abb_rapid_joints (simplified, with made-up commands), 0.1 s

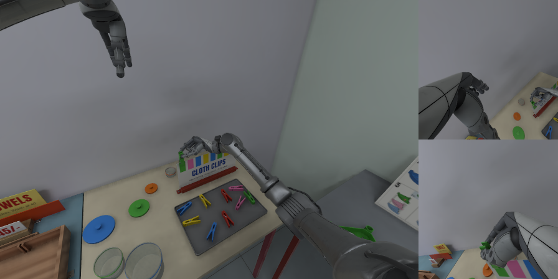R joints 38 28 -15 79 85 -50 22, 773 -119 238, -7 91 -42, 99 13 11, 3, tips 16 37 134, 17 64 135, 7 49 67, -11 47 60. L joints 107 40 -58 91 76 -100 71, 677 21 638, 0 0 -100, -100 0 0, 104, tips 9 10 133, 25 -112 135, 7 -113 135, -11 -113 131. Torso joints 839. Base. Camera 142 -30 737, 79 -27 -56, -32 -95 0
T_ROB_R: MoveAbsJ [38.2,27.8,-14.8,79.0,85.4,-49.7,21.6], v10, fine, tool0;
T_ROB_R: g_MoveTo 3.1;
T_ROB_R: Set_thumb [16.4,37.3,133.9];
T_ROB_R: Set_index [16.9,64.2,135.1];
T_ROB_R: Set_middle [7.0,48.9,67.2];
T_ROB_R: Set_ring [-11.4,47.1,60.1];
T_ROB_L: MoveAbsJ [106.6,40.1,-58.0,91.0,76.0,-100.4,70.8], v10, fine, tool0;
T_ROB_L: g_MoveTo 103.7;
T_ROB_L: Set_thumb [8.8,9.9,133.1];
T_ROB_L: Set_index [24.9,-112.4,134.8];
T_ROB_L: Set_middle [6.5,-112.6,135.3];
T_ROB_L: Set_ring [-11.3,-113.2,131.3];
Set_torso [838.8];
Set_base [0.0,0.0,0.0];

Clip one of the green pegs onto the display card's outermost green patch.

T_ROB_R: MoveAbsJ [38.0,27.4,-14.7,78.0,85.8,-49.5,20.2], v80, fine, tool0;
T_ROB_R: g_MoveTo 0.0;
T_ROB_R: Set_thumb [17.4,56.4,126.8];
T_ROB_R: Set_index [19.9,46.3,128.1];
T_ROB_R: Set_middle [7.4,49.3,67.1];
Set_base [0.1,0.0,0.0];
